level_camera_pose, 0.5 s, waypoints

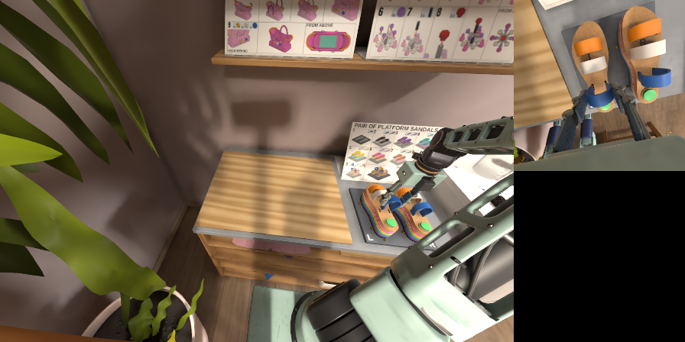R 526 564 388, -1 100 1, 99 1 -12, 53. Base. Camera 715, 0 72 70, 100 0 0
R631641347499600501599501488053 B500500500

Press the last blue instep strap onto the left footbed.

R631645347499600501599501488044
